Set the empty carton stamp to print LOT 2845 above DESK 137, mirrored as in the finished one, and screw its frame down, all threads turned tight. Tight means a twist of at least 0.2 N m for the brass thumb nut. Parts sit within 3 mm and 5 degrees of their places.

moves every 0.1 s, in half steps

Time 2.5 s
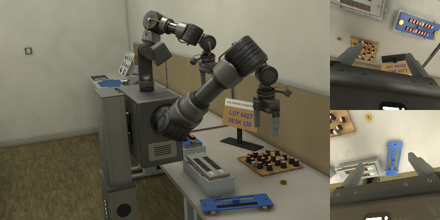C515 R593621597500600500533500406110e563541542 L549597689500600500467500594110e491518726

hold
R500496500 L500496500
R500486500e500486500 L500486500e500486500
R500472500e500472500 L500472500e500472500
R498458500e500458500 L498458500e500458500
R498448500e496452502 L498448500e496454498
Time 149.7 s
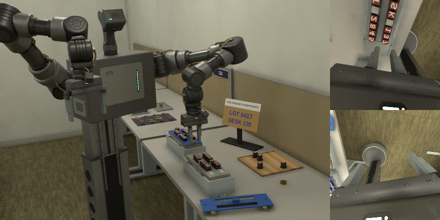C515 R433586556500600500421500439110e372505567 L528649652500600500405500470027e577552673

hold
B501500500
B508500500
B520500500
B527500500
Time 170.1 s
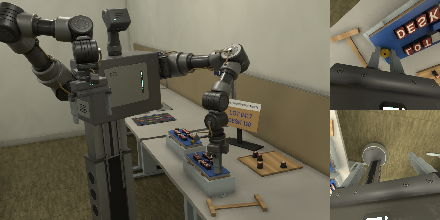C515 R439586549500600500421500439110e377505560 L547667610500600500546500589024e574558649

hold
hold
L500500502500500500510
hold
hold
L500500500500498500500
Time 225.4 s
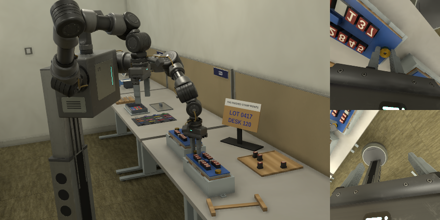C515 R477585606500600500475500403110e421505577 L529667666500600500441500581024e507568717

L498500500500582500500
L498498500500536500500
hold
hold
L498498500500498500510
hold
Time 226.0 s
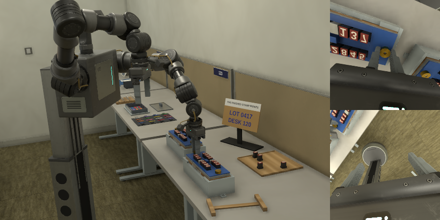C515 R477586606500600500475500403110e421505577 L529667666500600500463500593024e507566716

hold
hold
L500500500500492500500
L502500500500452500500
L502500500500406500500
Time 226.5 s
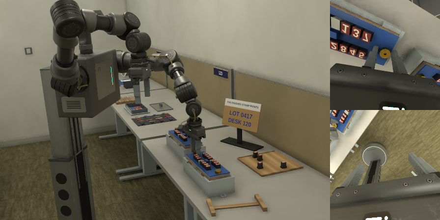C515 R477586606500600500475500403110e421505577 L529667666500600500446500584034e507567716

L502500502500378500500
L500502502500372500500
L500500502500372500500
L500500500500370500500
L500500502500372500500
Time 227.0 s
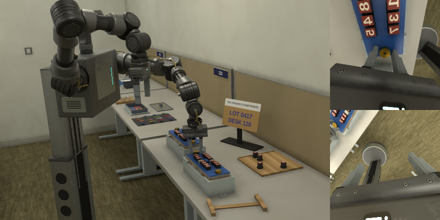C515 R477586606500600500475500403110e421505577 L529667666500600500400500491034e508574718

L500500500500372500500e500516504
L500500500500372500500e500508498
L500498500500370500500e500496496
L498500500500372500500e500498496
L500500500500372500500e498500502
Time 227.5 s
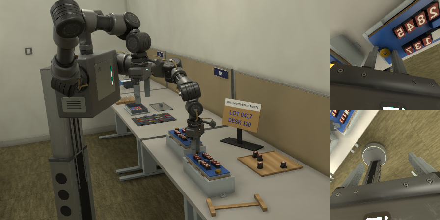C515 R477586606500600500475500403110e421505577 L529667666500600500461500408034e508576719

L500500500500370500500e498504502
L500498500500368500500e500502498
L500500500500370500500e498498500
L500500500500370500500e498496500
L500500500500370500500e498498502
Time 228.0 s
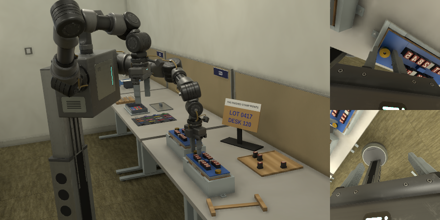C515 R477586606500600500475500403110e421505577 L529667666500600500564500423034e508576719

L498500500500370500500e498500502
L500498502500372500500e502502498
L500500502500372500500e500498502
L500500502500372500500e500500502
L500498500500370500500e498498502
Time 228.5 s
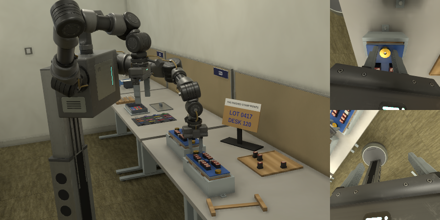C515 R477586606500600500475500403110e421505577 L529667666500600500598500521034e508576719

L500500500500368500500e498502500
L500500500500378500500e498502502
L500500500500418500500
hold
hold
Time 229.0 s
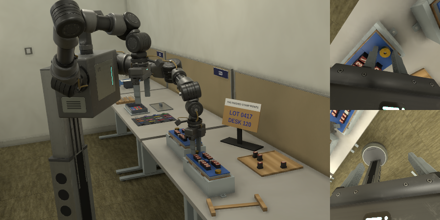C515 R477586606500600500475500403110e421505577 L529667666500600500562500579034e508577718

hold
L498500500500500500482
hold
hold
hold
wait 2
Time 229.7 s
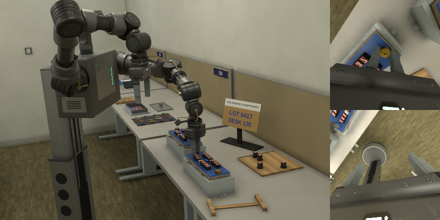C515 R477586606500600500475500403110e421505577 L529667666500600501562499579024e508577718

L500500500498526502500
L500500500498572502500
L500500500500612500500e499470494
L500500500500628500500
L500500500500630500500
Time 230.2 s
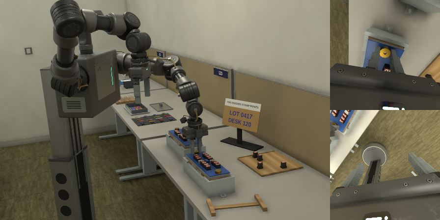C515 R477586606500600500475500403110e421505577 L529667666500600500596500528024e508572718

L500500500500630500500
L500500500500628500500e498490496
L500500500500628500500e498502500
L500500500500628500500e500506500
L500500500500628500500e502504500
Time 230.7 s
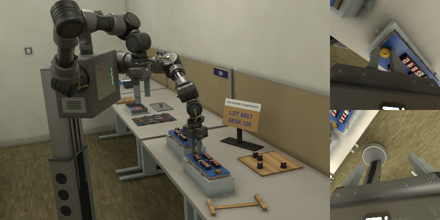C515 R477586606500600500475500403110e421505577 L529667666500600500569500428024e507570717

Re500500500 L500500500498628500500e502500502
L500500500498628500500e504496502
L500500500500628500500e498496498
L500500500500628500500e498500498
L500500500500630500500e502502500
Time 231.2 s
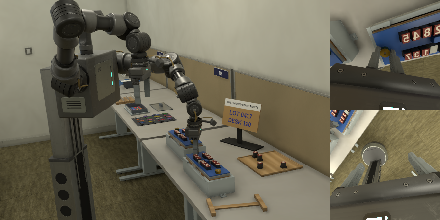C515 R477586606500600500475500403110e421505577 L529667666500600500469500405024e507570717

Re500498500 L500500500500630500500e502500502
L500500500500628500500e502502500
L500500500500628500500e498500500
L500500500500630500500e500502500
L500500500500628500500e500500500
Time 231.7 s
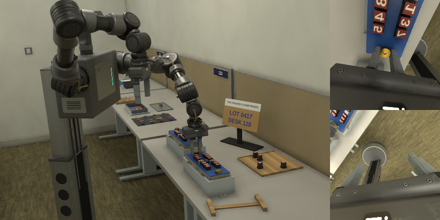C515 R477585606500600500475500403110e421505577 L529667666500600500401500483024e507570717

L500500500500630500500e500500500
L500500500500630500500e502498498
L500500500500630500500e498496500
L500500500500628500500
L500500500500604500500
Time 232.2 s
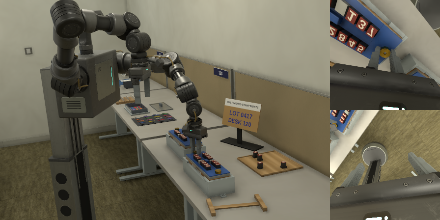C515 R477586606500600500475500403110e421505577 L529667666500600500439500580024e507569717

L500500500500558500500
hold
hold
hold
L500500500500498500510
hold
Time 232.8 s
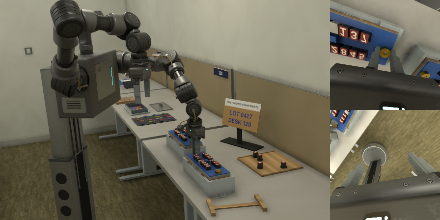C515 R477586606500600500475500403110e421505577 L529667666500600500461500592024e507567716

hold
hold
L500500500500474500500
L500500500500428500500
L500500500500390500500
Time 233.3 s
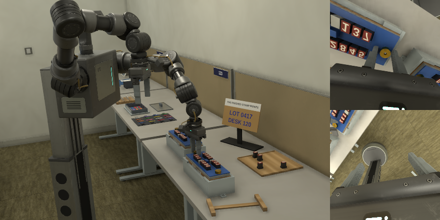C515 R477586606500600500475500403110e421505577 L529667666500600500444500583034e507568716

L500500502500374502500
L500500502500370500500
L498500502500372500500
L498500500500372500500
L500500500500370500500e500518502
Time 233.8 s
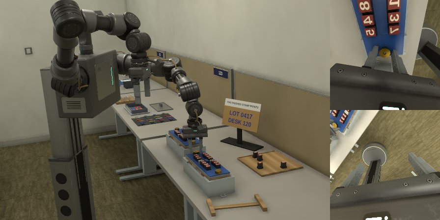C515 R477586606500600500475500403110e421505577 L529667666500600500401500490034e508576719

L500500500500372500500e500506498
L500498500500372500500e500494500
L500500500500370500500
L500500500500370500500e500502502
L500502500500372500500e500500498
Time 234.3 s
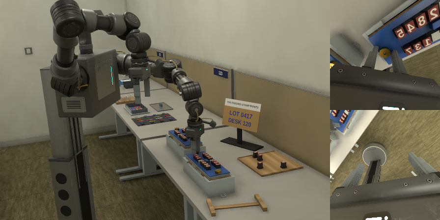C515 R477586606500600500475500403110e421505577 L529667666500600500463500407034e508577719

L500500502500372500500e502494500
L500498500500372500500e500496498
L500498500500372500500e500500498
L498500500500370500500e500502498
L498500500500370500500e500502500
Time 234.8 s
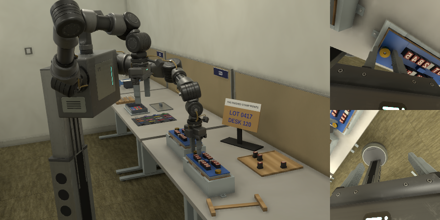C515 R477586606500600500475500403110e421505577 L529667666500600500565500424034e508577719

L500500500500370500500e498500502
L500500500500370500500e498502500
L500500500500370502500e498498500
L500500500500370502500e498498500
L500498500500372500500e500500500
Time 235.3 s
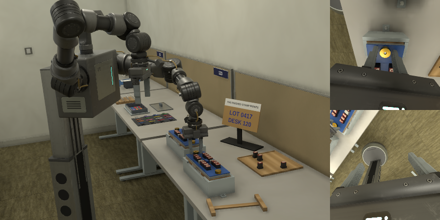C515 R477586606500600500475500403110e421505577 L529667666500600500597500523034e508576719

L500500502500372500500e502502502
L500500502500396500500
L500500502500442500500
L498500500500482500500
hold
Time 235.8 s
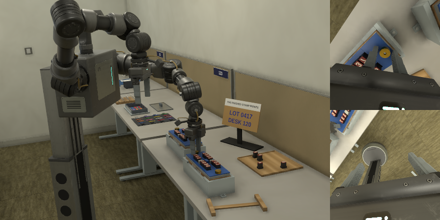C515 R477586606500600500475500403110e421505577 L529667666500600500561500579034e508578719

hold
L500500500500500500480
hold
hold
hold
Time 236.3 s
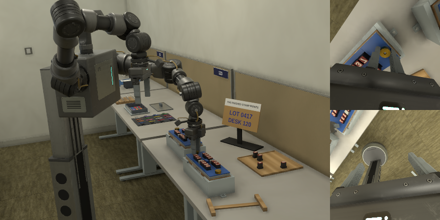C515 R477586606500600500475500403110e421505577 L529667666500600500560500580024e508578719

L500500500500508500500
L500500500500546500500
L500500500500586500500
L500500500500612500500
L500500500500618500500e499470494
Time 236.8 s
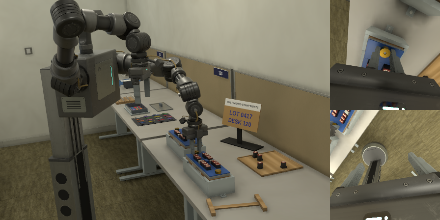C515 R477586606500600500475500403110e421505577 L529667666500600500594500534024e508575718

L500500500500618500500
L500500500500618500500
L500500500500618500500e499482494
L500500500500620500500e498494498
L500500500500618500500e500500498
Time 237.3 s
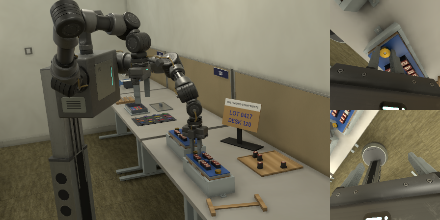C515 R477586606500600500475500403110e421505577 L529667666500600500579500439024e507570717

L500500500500618500500e500500498
L500500500500618500500e498502500
L500500500500620500500e500506500
L500500500500620500500
L500500500500618500500e500500498
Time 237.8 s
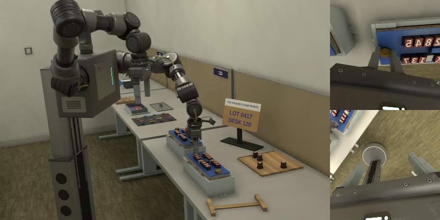C515 R477586606500600500475500403110e421505577 L529667666500600500491500400024e507570717

L500500500500618500500e502502500
Re500500500 L500500500500618500500e502504504
L500500500500620500500e500500498
L500500500500618500500e500502498
L500500500500610500500
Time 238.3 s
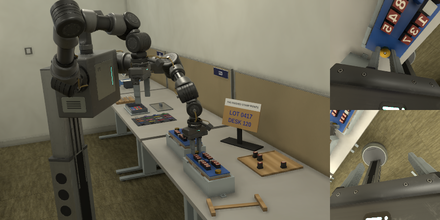C515 R477586606500600500475500403110e421505577 L529667666500600500412500452024e507570717

L500500500500604500500e502500500
L500500500500594500500
L500500500500584500500e502504500
L500500500500572500500
L498500500500562500500e500506502
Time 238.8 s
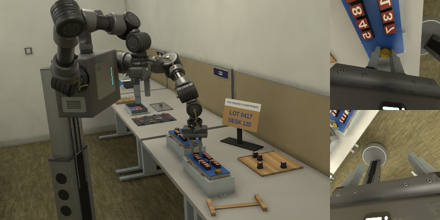C515 R477586606500600500475500403110e421505577 L529667666500600500402500522025e507570717

L498500500500540500500
hold
hold
hold
L500500502500502500511
hold
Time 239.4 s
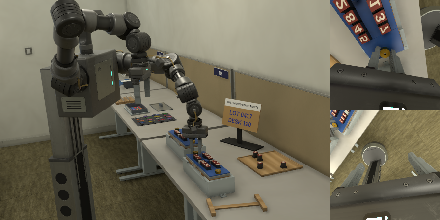C515 R477586606500600500475500403110e421505577 L529667666500600500406500534027e507570717

hold
L500498500
L500496500
L500490500
L500482500
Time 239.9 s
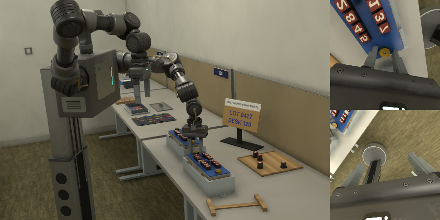C515 R477586606500600500475500403110e421505577 L529666666500600500406500534036e507570717

L500472500
L493460507500488500514
L482446520500470500500
L466436535500446502500
L455432547500428502500
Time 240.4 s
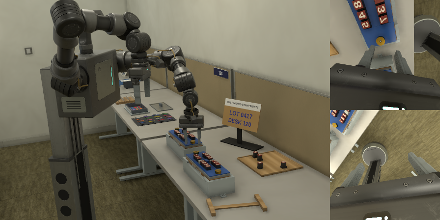C515 R477586606500600500475500403110e421505577 L525655670500600500401500510050e511562723

L448434555500416500500e528454571
L448436557500412500500e517436562
L448442553500420500500e511442551
L453450547500434502500e505446545
L462462538500452502500e501456532
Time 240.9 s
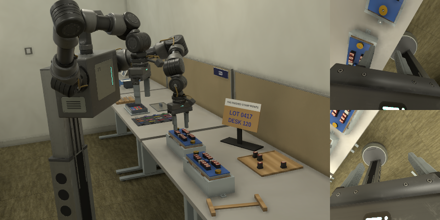C515 R477586606500600500475500403110e421505577 L513640682501600499414500449050e515550738

L473472529502468502500
L484484518502482502500
L493492507
hold
hold
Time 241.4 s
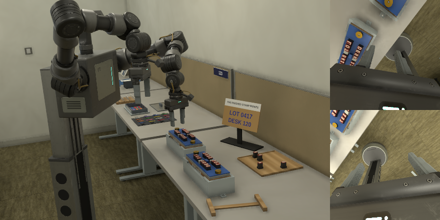C515 R477586606500600500475500403110e421505577 L510637685500600500421500439050e515545742

L500500500500500500500
hold
hold
hold
hold
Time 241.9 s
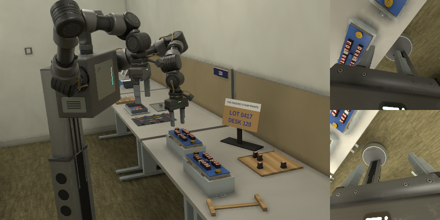C515 R477586606500600500475500403110e421505577 L510637685500600500421500439050e515545742

hold
hold
hold
hold
hold
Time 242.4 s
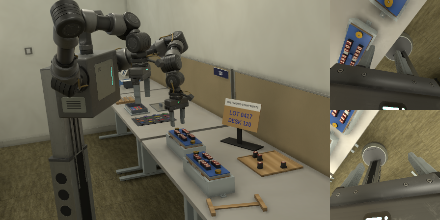C515 R477586606500600500475500403110e421505577 L510637685500600500421500439050e515545742

done
